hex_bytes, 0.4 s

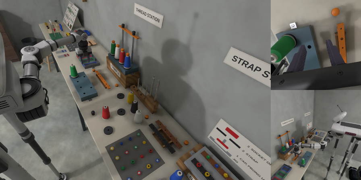R -358 678 1070, -5 100 5, 84 1 54, 44. Base. Camera 830, 5 67 74, 100 -8 0

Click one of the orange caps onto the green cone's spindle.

93BAC7B5380A8B7808993800800800
